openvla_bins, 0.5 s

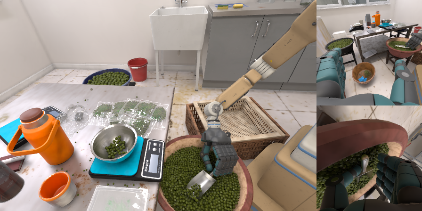R 263 282 706, -1 99 -17, 51 -14 -85, 48, tips 0 -39 180, 43 35 184, 14 35 184, -14 35 184, -43 35 184. L 429 486 14, -82 -2 57, 50 -50 71, 156, tips 0 97 180, 43 -93 183, 14 -93 183, -14 -93 183, -43 -93 183. Camera 1096, -6 -79 -61

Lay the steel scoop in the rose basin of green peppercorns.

126 84 115 128 128 128 100 128 124 128 128 133 128 128 133 128 128 133 128 128 133 128 128 128 128 128 128 128 255 128 128 128 128 128 128 128 128 128 128 128 128 128 128 128
